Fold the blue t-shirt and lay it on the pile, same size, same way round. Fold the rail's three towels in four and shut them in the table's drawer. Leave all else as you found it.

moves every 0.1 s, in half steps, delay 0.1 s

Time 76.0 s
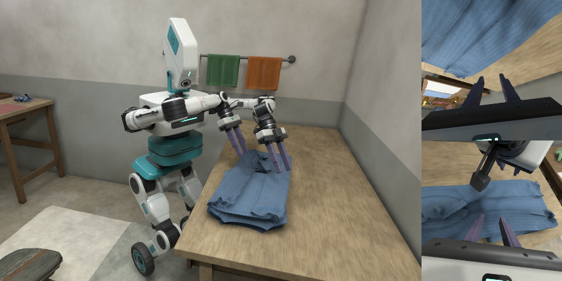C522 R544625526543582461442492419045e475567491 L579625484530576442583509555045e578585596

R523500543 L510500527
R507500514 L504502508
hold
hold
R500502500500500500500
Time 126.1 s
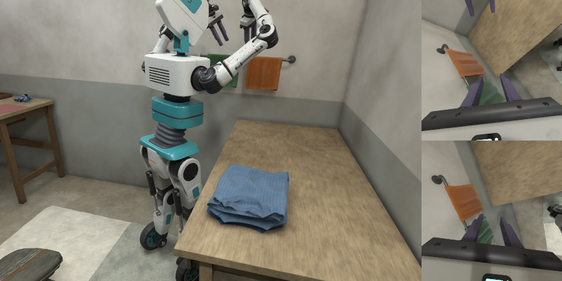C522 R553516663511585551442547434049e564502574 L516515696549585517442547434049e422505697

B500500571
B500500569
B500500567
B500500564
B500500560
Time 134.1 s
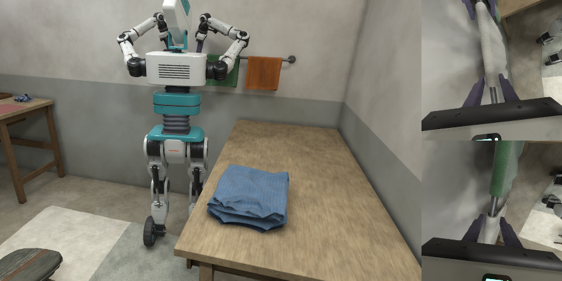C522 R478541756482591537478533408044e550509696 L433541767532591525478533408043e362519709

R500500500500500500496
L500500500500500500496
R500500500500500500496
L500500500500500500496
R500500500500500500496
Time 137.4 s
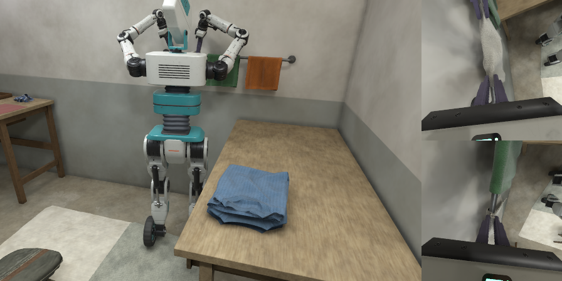C522 R478537755482591537478533408012e548506695 L432536766533591524478532408013e363517709

R500492498500500500506 L498492498
R500492498500500500506 L500492498500500500506
R498490498500500500506 L500490498
R498488496500500500506 L500488496
R498486494 L498486494
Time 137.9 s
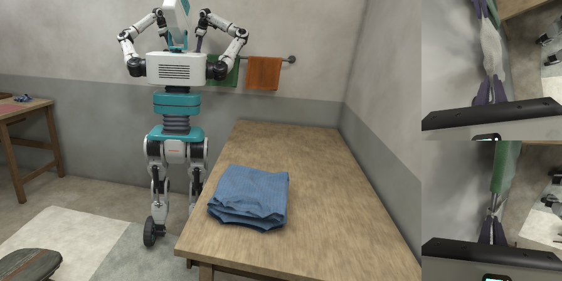C522 R478534754482591536478532408006e548505694 L432534765533591525478533408012e363516708

R498484494500500500506 L498484494
L500490496
hold
R500500500
hold
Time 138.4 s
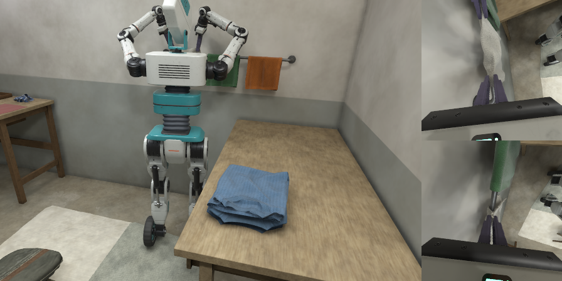C522 R478532753482591536478532408006e547504694 L432532764533591525478533408012e364515708

hold
hold
hold
hold
hold
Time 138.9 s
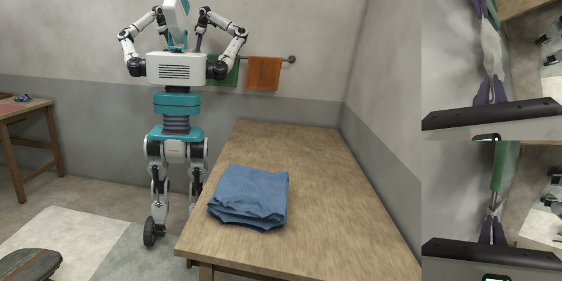C522 R478532753482591536478532408006e547504694 L432532764533591525478533408012e364515708

R500486498502500500490 L498486498500500500490
R500472496 L498472496502500500500
R498466492504500498500 L498466492504500500500
R497468490 L497468488504500500495
R497470488504500498500 L497468488504500498495
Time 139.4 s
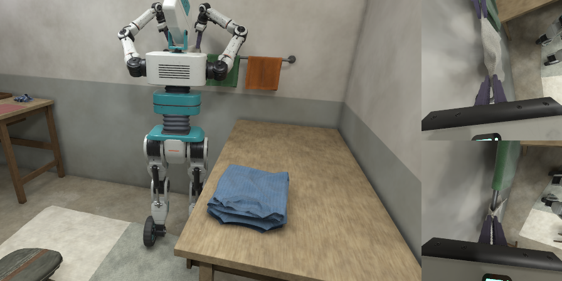C522 R478526752483591538478534409005e546502693 L432526763533591526478534409010e365512707

R497470486 L497468488504500498495
R497468484504500500500 L497470484
R497470482504500500500 L499470480504500500500
R497470476504500498500 L499470476504500498500
R498470472504500498500 L498470472504500498500
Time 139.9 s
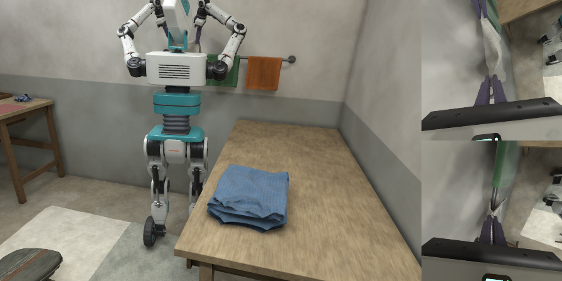C522 R477517747483590541478537410005e544498690 L431517758534589529478538410010e365508704

R500470468506500498500 L496470470504500498500e489482481
R500470466 L498470466504500498500e487480479
R500470462504500498500 L500470460504500500500e487480475
R501472458504500498500 L501472458504500500500e488478471
R501472456506500498500 L499472456504500498500e486480471
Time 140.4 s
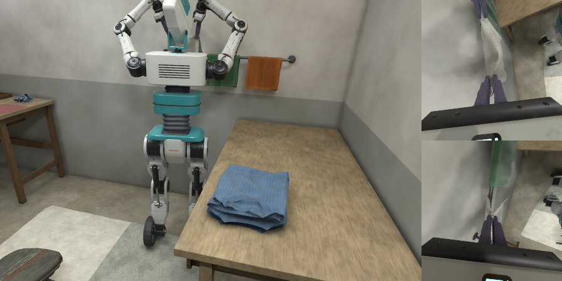C522 R477508737485588545479542412005e544493684 L430508748534588534479542412010e361502697

R501474456 L499474456504500498500
R502484472502500500500 L500484472
hold
hold
hold
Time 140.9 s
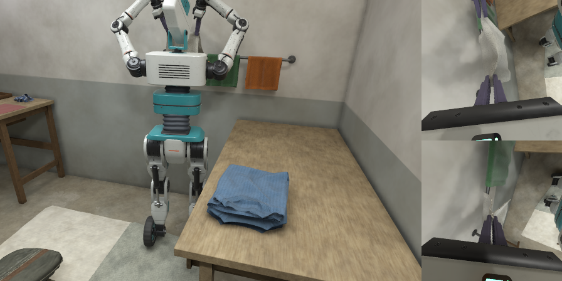C522 R477505730485587547479544413005e545491681 L430505741535587535479544413010e360500694

hold
hold
hold
hold
B499500500
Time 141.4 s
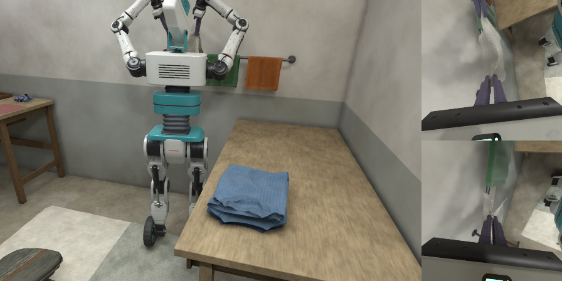C522 R477505731485587547479544413005e545491681 L430505742535587535479544413010e360500694

B493500500
B480500500
B465500500
B453500499
B446500499
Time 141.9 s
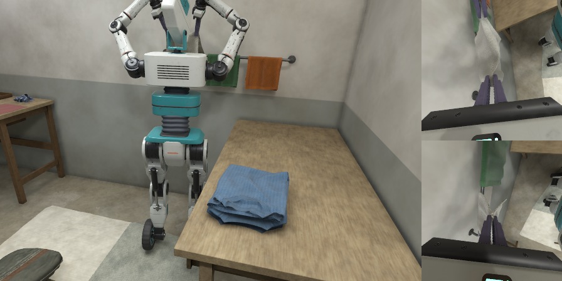C522 R476505720485587547479543412005e544491673 L430505731535587535479543412010e360500686

L500498498502500500500 B443500499
B444500499
B450500499
B459500500
B472500500
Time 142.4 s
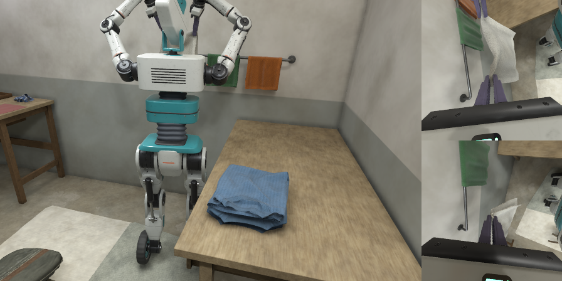C522 R475505689485587547479544413005e543491643 L429505700535587536479544413010e358500657

B487500500
hold
hold
hold
hold
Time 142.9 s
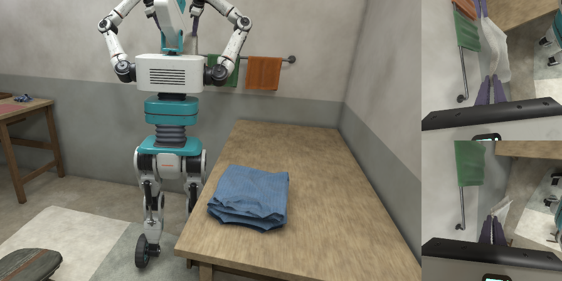C522 R475505685485587547479543413005e543491635 L429505697535587535479544413010e358500649

hold
hold
hold
hold
hold
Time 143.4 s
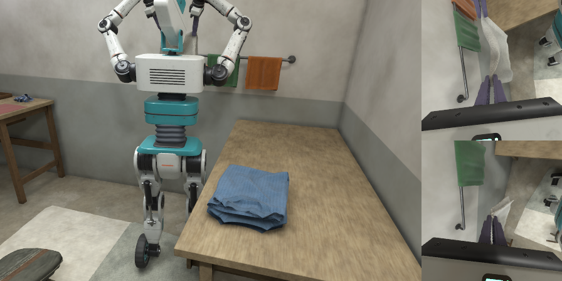C522 R475505685485587547479544413005e543491635 L429505696535587535479544413010e358500649

hold
hold
hold
hold
hold
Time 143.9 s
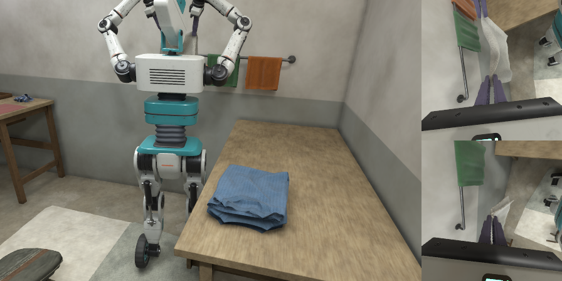C522 R475505685485587547479544413005e543491635 L429505696535587535479544413010e358500649

hold
hold
hold
hold
hold
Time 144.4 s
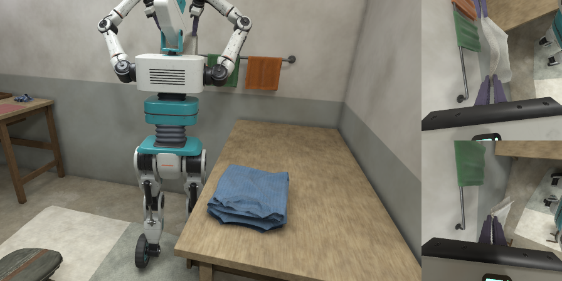C522 R475505685485587547479544413005e543491635 L429505696535587535479544413010e358500649

hold
hold
hold
hold
B500500497
B500500491
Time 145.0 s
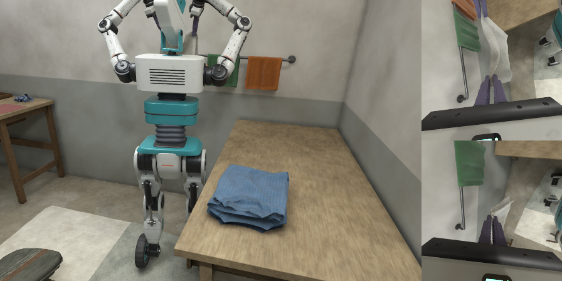C522 R475505685485587547479544413005e543491635 L429505696535587535479544413010e358500649

B500500484
B500500478
L502500500 B500500471
B500500465
R502500500 B500500460
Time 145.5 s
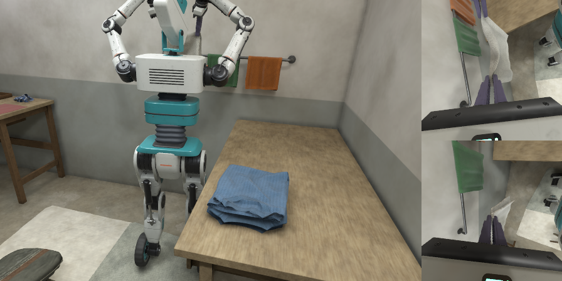C522 R482505683488587548473544414005e546491629 L436505697538587533473544414010e363500655

B500500454
B500500449
L502500500 B500500444
R502500498 B500500439
R502500498500502500500 B500500435
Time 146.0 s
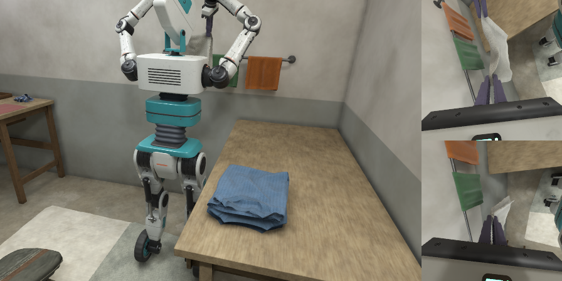C522 R499505676497587549458544421005e552491611 L457505698543587525458544421010e377500671

B500500431
B500500427
B500500424
B500500422
B500500420
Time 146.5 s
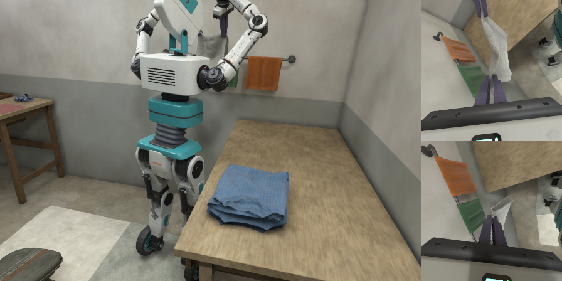C522 R522505659511587548437544435005e556491582 L488505693548587513438544435010e403500687

L500498498 B500500419
B500500418
B500500417
B500500417
L500500500 B500500417
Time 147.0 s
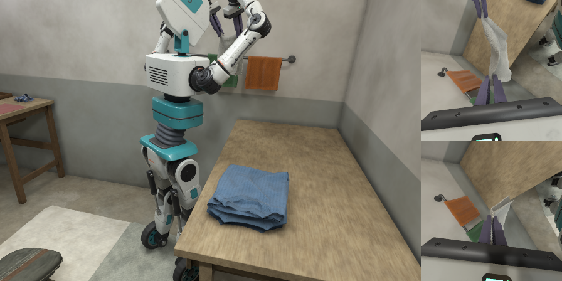C522 R542505634525587542420544458005e550491550 L520505676550587497421544458010e437500697

B500500418
B500500420
B500500422
B500500425
B500500428
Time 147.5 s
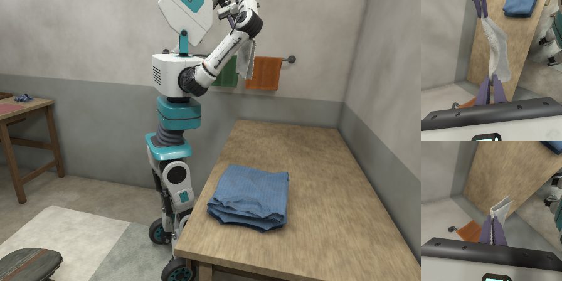C522 R553505603537587533411544485005e534491522 L544505650546587482412544484010e473500696

B500500431
B500500434
B500500439
B500500444
B500500449
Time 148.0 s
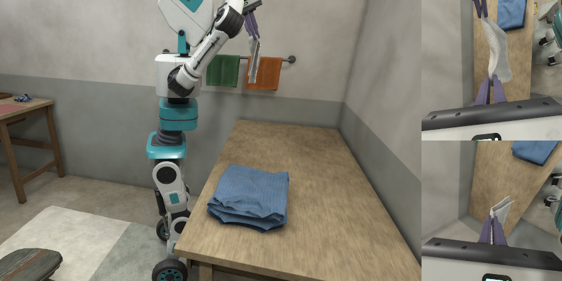C522 R554505574545587521411544510005e511491500 L559505622539587470411544510010e505500685

L500500502 B500500454
R500500502 B500500459
B500500465
B500500471
B500500478
